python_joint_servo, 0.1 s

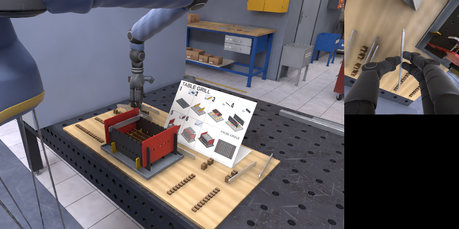R joints 91 29 -119 96 -63 -1 -33, 747 -155 147, -4 0 -100, -99 -15 4, 0, tips 0 -12 176, 15 10 178, -15 10 178. Torso joints 893. Base. Camera -388 -810 725, 83 34 -44, 38 -92 2
arm.servo_j([1.582, 0.513, -2.069, 1.676, -1.097, -0.011, -0.568])
arm.gripper.move(0.000)
arm.move_thumb(0.000, -0.012, 0.176)
arm.move_index(0.015, 0.010, 0.178)
arm.move_middle(-0.015, 0.010, 0.178)
torso.move(0.893)
base.move(0.000, 0.000, 0.000)

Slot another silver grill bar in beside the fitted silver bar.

arm.servo_j([1.644, 0.575, -2.081, 1.808, -1.108, -0.017, -0.722])
arm.move_thumb(0.000, -0.001, 0.171)
arm.move_index(0.015, 0.002, 0.175)
arm.move_middle(-0.015, 0.001, 0.174)
